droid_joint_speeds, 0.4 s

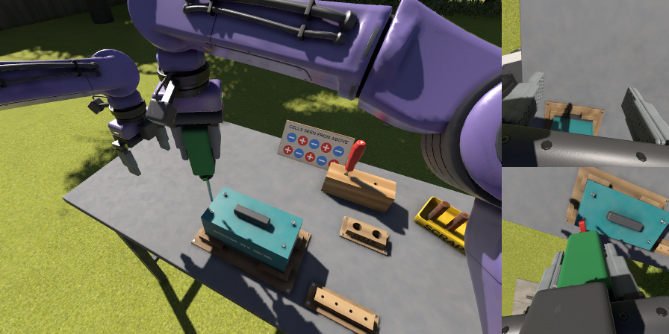R joints 139 -9 68 62 2 -112 92, 436 111 300, 0 0 -100, 10 -99 0, 46. L joints 147 33 27 90 -17 -88 -65, 537 281 183, 0 0 -100, 91 -41 0, 94. Torso joints 673. Base. Head 3 45. Camera 130 4 571, 70 3 -71, 5 -100 0

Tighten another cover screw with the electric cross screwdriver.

[-0.15, 0.01, -0.11, -0.14, -0.11, 0.03, -0.19, 0.62, 0.02, 0.01, 0.00, 0.02, -0.01, 0.00, 0.00, 0.00, 0.000, 0.000, 0.000, 0.000, 0.00, 0.00]
